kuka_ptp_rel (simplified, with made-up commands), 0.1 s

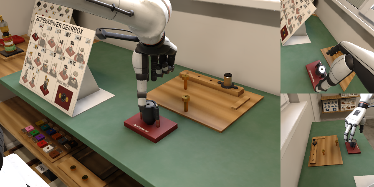R joints 24 -2 117 25 66 -99, 526 -52 139, -4 7 -100, 80 60 1, 136, tips 22 -15 175, 33 143 179, 9 149 178, -14 57 93, -30 55 84. Torso joints 391. Base. Camera -20 -633 566, 58 65 -49, 71 -70 -8

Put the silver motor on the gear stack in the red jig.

PTP_REL {A1 -0.39, A2 0.90, A3 -1.72, A4 -0.48, A5 0.11, A6 0.76}
GRIP(119.5)
SET_thumb({thumb_x 0.4, thumb_y 5.3, thumb_z -0.3})
SET_index({index_x 0.1, index_y -5.2, index_z -0.6})
SET_middle({middle_x 0.0, middle_y -5.2, middle_z 0.0})
